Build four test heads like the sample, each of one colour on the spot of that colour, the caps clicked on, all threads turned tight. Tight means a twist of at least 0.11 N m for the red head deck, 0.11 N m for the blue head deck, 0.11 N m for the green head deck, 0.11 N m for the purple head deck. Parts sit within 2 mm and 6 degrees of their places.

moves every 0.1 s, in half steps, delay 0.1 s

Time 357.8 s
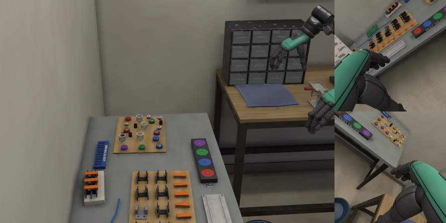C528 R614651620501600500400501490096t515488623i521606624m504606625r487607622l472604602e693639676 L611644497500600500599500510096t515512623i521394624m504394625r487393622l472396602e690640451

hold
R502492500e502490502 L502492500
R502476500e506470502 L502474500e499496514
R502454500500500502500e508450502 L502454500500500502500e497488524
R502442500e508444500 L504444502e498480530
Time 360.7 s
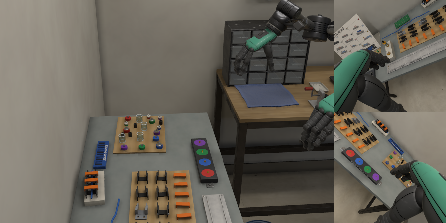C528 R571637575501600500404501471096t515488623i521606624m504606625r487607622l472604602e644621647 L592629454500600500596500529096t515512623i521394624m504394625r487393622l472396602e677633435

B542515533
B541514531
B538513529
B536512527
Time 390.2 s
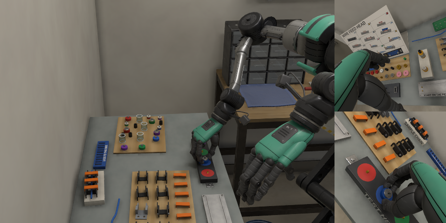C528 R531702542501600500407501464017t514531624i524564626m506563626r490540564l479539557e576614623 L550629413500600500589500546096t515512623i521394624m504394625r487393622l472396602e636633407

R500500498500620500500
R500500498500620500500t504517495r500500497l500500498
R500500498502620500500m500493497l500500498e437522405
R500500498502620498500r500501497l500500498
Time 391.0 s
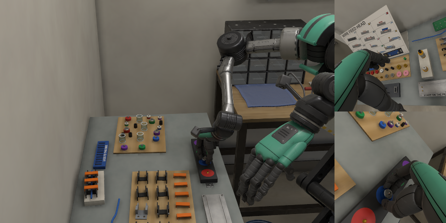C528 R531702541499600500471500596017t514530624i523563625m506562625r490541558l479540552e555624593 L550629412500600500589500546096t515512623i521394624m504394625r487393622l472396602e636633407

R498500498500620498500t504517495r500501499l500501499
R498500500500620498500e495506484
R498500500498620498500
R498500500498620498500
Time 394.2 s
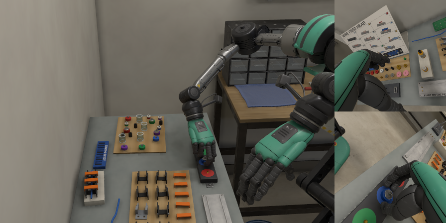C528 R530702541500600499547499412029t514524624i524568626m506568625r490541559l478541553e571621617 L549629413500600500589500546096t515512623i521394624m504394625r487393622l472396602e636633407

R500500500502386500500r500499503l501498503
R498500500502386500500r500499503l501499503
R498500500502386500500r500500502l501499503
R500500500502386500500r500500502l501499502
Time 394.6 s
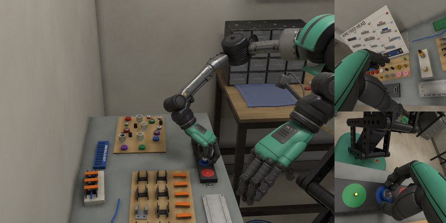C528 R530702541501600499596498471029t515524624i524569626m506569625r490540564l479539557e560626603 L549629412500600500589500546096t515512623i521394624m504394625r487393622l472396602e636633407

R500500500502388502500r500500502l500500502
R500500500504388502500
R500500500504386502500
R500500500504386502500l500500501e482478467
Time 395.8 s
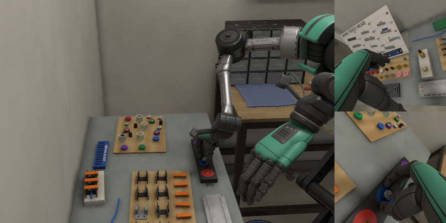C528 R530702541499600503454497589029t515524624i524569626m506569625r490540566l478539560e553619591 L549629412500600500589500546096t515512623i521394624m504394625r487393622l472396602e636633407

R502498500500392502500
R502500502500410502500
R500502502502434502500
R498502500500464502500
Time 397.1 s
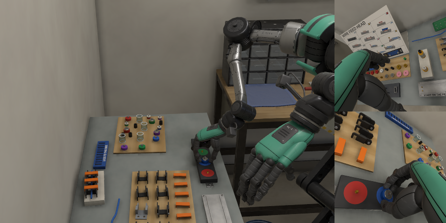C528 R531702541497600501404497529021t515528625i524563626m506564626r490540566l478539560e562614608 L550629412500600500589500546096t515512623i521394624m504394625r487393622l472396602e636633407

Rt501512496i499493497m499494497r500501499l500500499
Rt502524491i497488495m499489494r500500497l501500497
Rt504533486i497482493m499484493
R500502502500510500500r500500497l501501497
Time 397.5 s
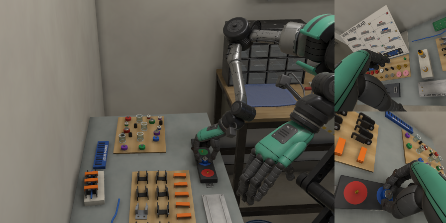C528 R531702541497600501404497529017t515530624i524561625m506562625r490540564l479539558e562614608 L549629412500600500589500546096t515512623i521394624m504394625r487393622l472396602e636633407

R500502502500528500500m500485493r500500497l501501497
R498502502500554500500r500500497
R498502502500576500500t503532486r500500497l500500498
R498502502500590500500
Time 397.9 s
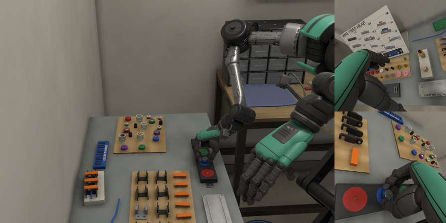C528 R530702541497600502415497552016t515530624i525560625m507562625r491540561l479540554e559615604 L550629412500600500589500546096t515512623i521394624m504394625r487393622l472396602e636633407

R500502502500596500500r500501497l500500498
R500502502500598500500
R500502502500598498500
R500502502500598498500t506532486r499501499l500501499
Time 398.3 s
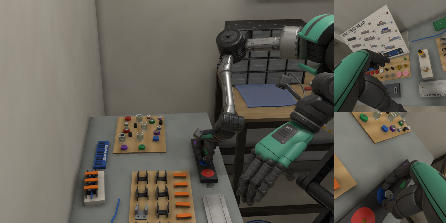C528 R530702541498600503464497593016t513530624i525559625m507562625r491541558l479540552e553620593 L549629412500600500589500546096t515512623i521394624m504394625r487393622l472396602e636633407

R500502502500598498500e488504463
R502502502500586500500
R500502502500564500500t508532486r500501499l500501499
R500502502500546498500
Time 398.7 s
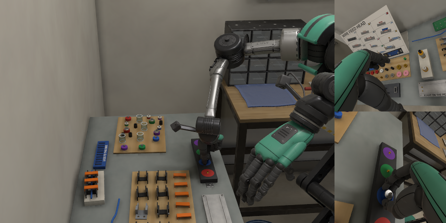C528 R530702541500600503525497597015t513530624i526559625m507562625r490542557l479541551e551622586 L549629412500600500589500546096t515512623i521394624m504394625r487393622l472396602e636633407

R500502502500540498500
R500502502500540500500
R500502502500538500500
R500502502500538500500
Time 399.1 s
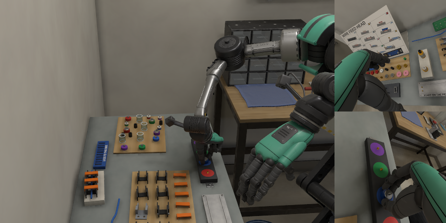C528 R530702541502600503551496586015t514530624i526560625m507562625r490542556l478542551e551623585 L549629412500600500589500546096t515512623i521394624m504394625r487393622l472396602e636633407

R500502502500540500500
R500502502500540500500e500498504
R500502502500540500500
R500502502500538500500t510532486i495484493m498484492r500501499
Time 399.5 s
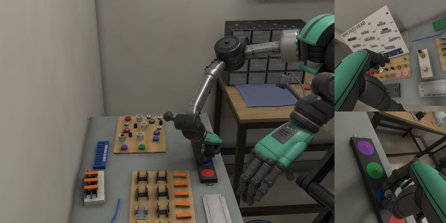C528 R530702541502600503572496570015t512531624i526559625m507563625r490542556l478542551e552624585 L549629412500600500589500546096t515512623i521394624m504394625r487393622l472396602e636633407

R500502502498540500500
R502502502498540500500
R502502502498540500500t512532486
R502502500500540500500
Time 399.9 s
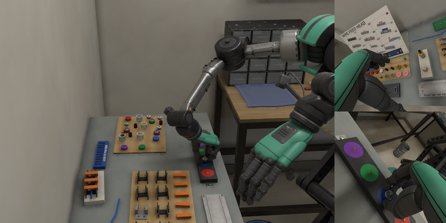C528 R530702542503600502588497548015t511531624i524559625m505562625r490543556l478542551e552625587 L549629413500600500589500546096t515512623i521394624m504394625r487393622l472396602e636633407

R502502500500540500500
R502502500500532500500t514532486i496483493m501484493
hold
hold
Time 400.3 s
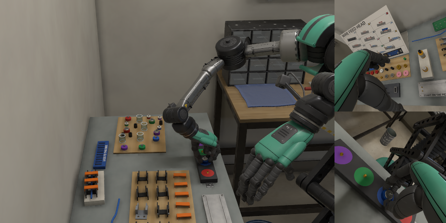C528 R530702541503600501596497527015t510531624i524560625m506562625r490543556l478542551e553625590 L549629412500600500589500546096t515512623i521394624m504394625r487393622l472396602e636633407

Rt516533485
hold
Rt512525491i497486495m499488495
Rt504509498i499495499m500496499
Rt500499500i500501500m500501500
R500500502t500499500m500501500
Rt501498500i499502500m500501500
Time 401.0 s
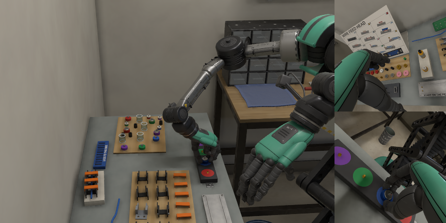C528 R531702541503600501597497526018t510529624i525561626m506563625r490543556l478542551e553625590 L550629412500600500589500546096t515512623i521394624m504394625r487393622l472396602e636633407

R498498502t501498500i500502500m500502500
R498492502t502495500i500507500m500506500r500499501l500499501
R500478502t504495500i500506499m500507499r500499502
R498464502500498500500t504498501i499504500m500504500r500499505l500499504
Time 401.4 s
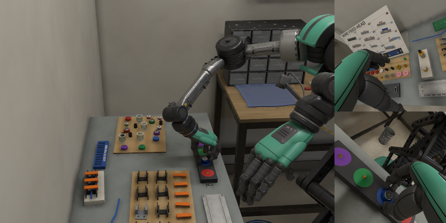C528 R530701542503600501597497526027t511525624i525566626m506568625r490542556l478541551e553625590 L549629412500600500589500546096t515512623i521394624m504394625r487393622l472396602e636633407

R487454517498480500500m500500501r500499504l500499504
R472454535498458500500m500498500r500499507l501499506
R453464556498436500500t501501500
R440478571498422500500r500499504l501499504e498468506
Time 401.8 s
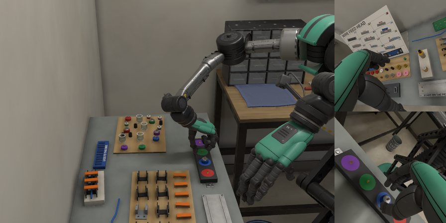C528 R527693546503600500590497543030t514524625i524569626m506569625r490541563l478540557e554622592 L549629412500600500589500546096t515512623i521394624m504394625r487393622l472396602e636633407

R434488581500416502500l500500502e501464512
R432494584500414502500l500500501e507468524
R432498584500414502500e514478533
R432500584500414502500
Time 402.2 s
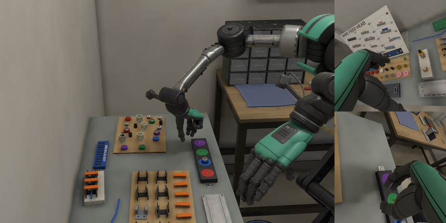C528 R514690562502600500552499585029t515525625i524569626m506568625r490540566l479539560e554615595 L549629412500600500589500546096t515512623i521394624m504394625r487393622l472396602e636633407

R430500584500414502500
R430504584500414502500
R432506584500414502500
R434512581500416504500
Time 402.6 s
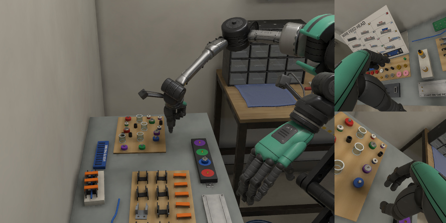C528 R500691579502600500497500600029t515525625i524569626m506568625r490540566l479539560e559613604 L549629412500600500589500546096t515512623i521394624m504394625r487393622l472396602e636633407

R444516571500426504500
R455522556500438504500
R470524536500454502500
R483522519500470502500
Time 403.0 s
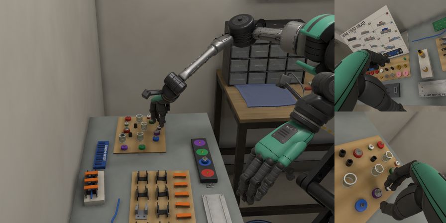C528 R490695592501600500451500587029t515525625i524569626m506568625r490540566l479539560e566613614 L549629413500600500589500546096t515512623i521394624m504394625r487393622l472396602e636633407

R494514506500484502500
hold
hold
R500500500
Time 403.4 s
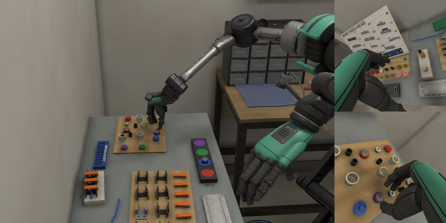C528 R488697593500600500442500582029t515525625i524569626m506568625r490540566l479539560e568613616 L549629412500600500589500546096t515512623i521394624m504394625r487393622l472396602e636633407

hold
R500508500
R500520500
R502530500
R502532500
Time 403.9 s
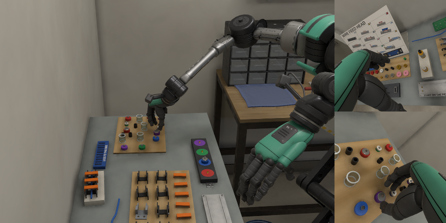C528 R488700593500600500443500582029t515525625i524569626m506568625r490540566l479539560e567614615 L549629412500600500589500546096t515512623i521394624m504394625r487393622l472396602e636633407

R500530500
R500522500
R500512500
R500504500
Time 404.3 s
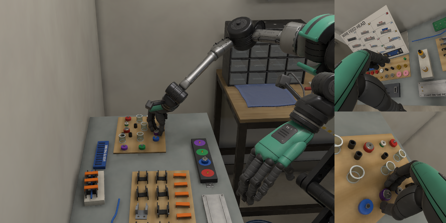C528 R488705593500600500443500582029t515525625i524569626m506568625r490540566l479539560e566615613 L549629412500600500589500546096t515512623i521394624m504394625r487393622l472396602e636633407

hold
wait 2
Rt500505500i500494500m500496501
hold
Rt500506500i500493500m500495500
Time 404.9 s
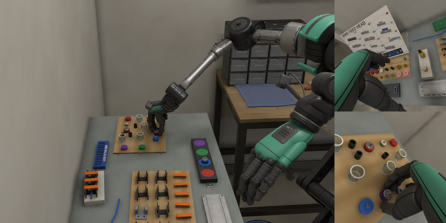C528 R488705593500600500442500582024t515527625i524566626m506566626r490540566l479539560e566615613 L550629412500600500589500546096t515512623i521394624m504394625r487393622l472396602e636633407

Rt500505500m500494500
Rt501500500i500499500m500494500
Rt501503499i499497499m500499499
Rt501510497i499493498m500498498l500500499
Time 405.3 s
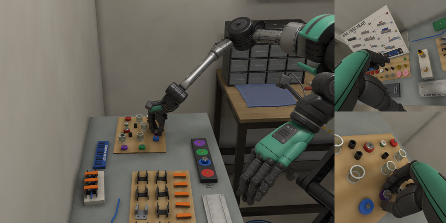C528 R488705593500600500443500582020t515527625i524563626m506561626r490540566l479539560e566615613 L550629412500600500589500546096t515512623i521394624m504394625r487393622l472396602e636633407

Rt501517495i499491497m500495497r500500497l500500497
Rt502520494i498489497m500492497l501500497
Rr500500497
R500492500r500500497l501501498
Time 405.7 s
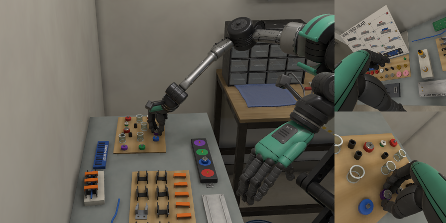C528 R488705593500600500443500582017t514530624i524562626m507561625r490540563l479539557e566615613 L549629412500600500589500546096t515512623i521394624m504394625r487393622l472396602e636633407

R500476500i498489496m499493497l500500498
R504454500500494500500r500500497l500500498
R510438495500480500500r500500497l500500498
R529438486500458500500
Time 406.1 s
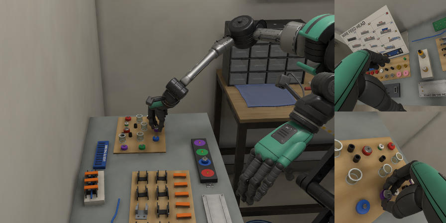C528 R489699593500600500440500580017t514530624i524562626m506561625r491540560l479540554e567614615 L549629412500600500589500546096t515512623i521394624m504394625r487393622l472396602e636633407

R555452473500436500500r499501498l500501498
R574470462500422500500
R584484458500416500500
R586494456500414500500r500501499l500501499
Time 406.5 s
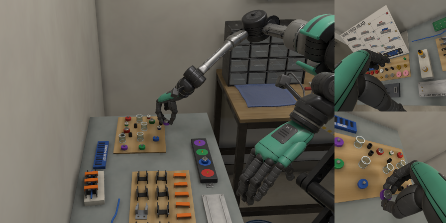C528 R500691587500600500412500547017t514530624i524562626m506561625r490540557l479541552e580612626 L549629412500600500589500546096t515512623i521394624m504394625r487393622l472396602e636633407

R586500456500414500500e584496540
R584506454500414498500e578498532
R584516456498414498500r500502499
R574526460498420498500
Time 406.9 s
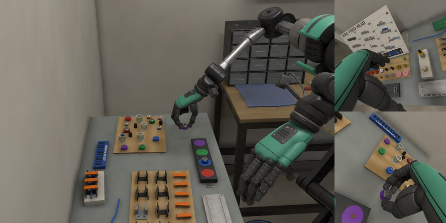C528 R516691578500600501401500489017t514530624i524562626m506561625r490541557l478541551e597611634 L549629412500600500589500546096t515512623i521394624m504394625r487393622l472396602e636633407

R559536471498432500500
R537536480500448500500
R518532491500464498500
R506522496498478498500
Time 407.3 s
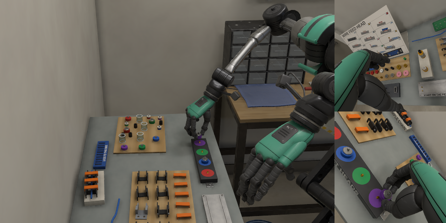C528 R527697573499600501414500448017t514530624i524562626m506561625r490543556l478542551e602608636 L550629412500600500589500546096t515512623i521394624m504394625r487393622l472396602e636633407

hold
hold
hold
R504502500
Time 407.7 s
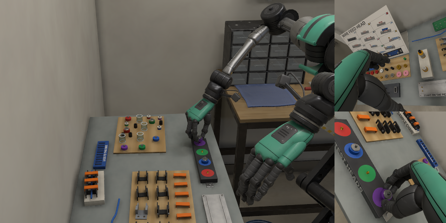C528 R527699573500600500418500443017t514530624i524562626m506561625r490543556l478542551e600608636 L549629412500600500589500546096t515512623i521394624m504394625r487393622l472396602e636633407

R506502498
hold
R502500500
R500502500
